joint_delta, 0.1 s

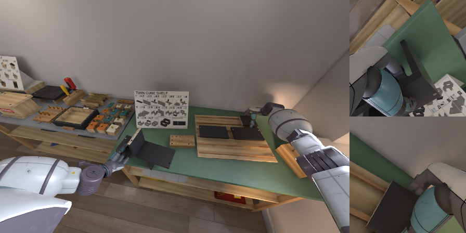R joints 64 34 -47 39 62 -42 -11, 906 -488 38, 1 -1 -100, 100 6 1, 117, tips 21 -11 153, 30 127 155, 6 127 154. L joints 64 84 -115 133 -33 -46 -72, 442 356 125, 98 -18 0, 0 1 100, 10, tips 22 -41 153, 30 -71 154, 6 -71 153. Torso joints 553. Base. Camera 129 14 756, 70 12 -71, 17 -99 0

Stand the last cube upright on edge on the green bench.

R500493502485503508488499t500500500i500500500m500500500 L500499500500499499502490t501484495i500508498m500505498 B500500500
